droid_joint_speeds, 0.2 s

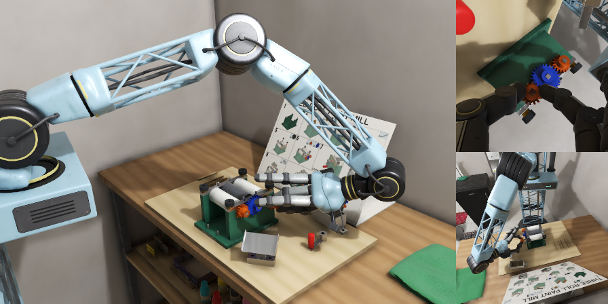R joints 5 73 -28 73 42 111 143, 629 -103 110, -63 67 -39, -66 -20 72, 15, tips 0 -19 175, 30 95 177, 0 19 178, -30 108 170. Torso joints 577. Base. Camera 84 -971 720, 39 83 -41, 89 -45 -6

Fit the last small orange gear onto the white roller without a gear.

[-0.01, -0.01, 0.00, 0.02, 0.01, -0.01, 0.00, 1.00, 0.000, 0.000, 0.000, 0.000, 0.000, 0.000, 0.000, 0.000, 0.000, 0.000, 0.000, 0.000, 0.000, 0.000, 0.000, 0.00]
